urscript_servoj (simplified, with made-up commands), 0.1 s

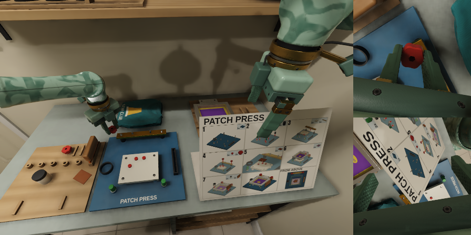R joints 128 46 -99 117 -102 113 -48, 396 -186 325, 0 0 -100, -99 17 0, 110. L joints 103 44 -113 88 120 -85 121, 527 278 104, -1 0 -100, 82 -58 -1, 29. Torso joints 333. Base. Camera 150 1 551, 71 1 -71, 2 -100 0
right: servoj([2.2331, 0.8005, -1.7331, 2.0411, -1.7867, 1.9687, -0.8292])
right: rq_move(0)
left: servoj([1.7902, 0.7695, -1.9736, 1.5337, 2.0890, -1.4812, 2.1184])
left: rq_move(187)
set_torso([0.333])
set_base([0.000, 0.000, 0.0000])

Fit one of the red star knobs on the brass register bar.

left: servoj([1.7646, 0.7448, -1.9716, 1.5203, 2.0642, -1.4523, 2.1260])
left: rq_move(209)
